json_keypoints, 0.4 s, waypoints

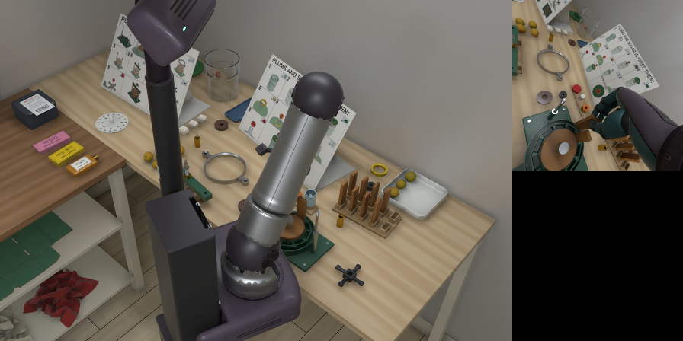R 343 334 206, 0 -1 -100, 48 88 -1, 6, tips 15 37 125, 21 59 126, 3 58 125, -10 40 66, -22 39 59. Base. Camera -295 -740 1391, 32 66 -68, 90 -43 1
{"arm": {"points": [342.9, 334.6, 325.8, 336.1, 322.1, 205.9, 348.9, 345.2, 205.7], "thumb": [14.6, 37.1, 124.8], "index": [21.1, 59.0, 125.5], "middle": [3.4, 57.9, 124.7], "ring": [-9.8, 40.1, 65.8], "little": [-21.5, 38.8, 59.4]}, "base": [0.0, 0.0, 0.000]}

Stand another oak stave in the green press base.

{"arm": {"points": [342.5, 335.1, 263.6, 337.5, 325.5, 143.7, 347.1, 343.0, 143.5], "thumb": [14.3, 43.3, 123.0], "index": [20.8, 56.2, 124.6], "middle": [3.7, 55.1, 123.5], "ring": [-9.9, 40.1, 65.7], "little": [-21.3, 38.8, 59.5]}, "base": [-0.1, 0.0, 0.000]}
